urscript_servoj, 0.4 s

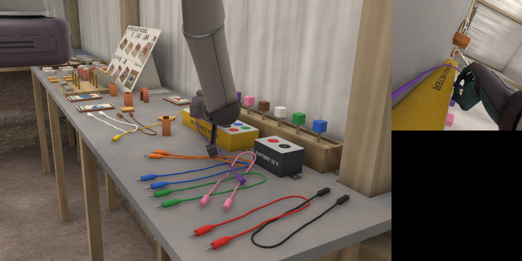R joints 47 93 36 87 -134 -48 -54, 549 82 65, 78 55 -29, -57 82 2, 0, tips 16 37 106, 19 56 108, 6 45 63, -11 43 56, -22 42 51. Torso joints 870. Base. Camera 28 -824 352, 43 85 -31, 89 -45 1
servoj([0.8272, 1.6145, 0.6349, 1.5182, -2.3445, -0.8404, -0.9406])
rq_move(255)
set_thumb([0.016, 0.037, 0.106])
set_index([0.019, 0.056, 0.108])
set_middle([0.006, 0.045, 0.063])
set_ring([-0.011, 0.043, 0.056])
set_little([-0.022, 0.042, 0.051])
set_torso([0.870])
set_base([0.000, 0.000, 0.0000])

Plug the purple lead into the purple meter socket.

servoj([0.8602, 1.4914, 0.6088, 1.6310, -2.3630, -0.8253, -0.8673])
rq_move(243)
set_thumb([0.016, 0.032, 0.107])
set_index([0.018, 0.061, 0.108])
set_base([0.000, 0.000, 0.0004])
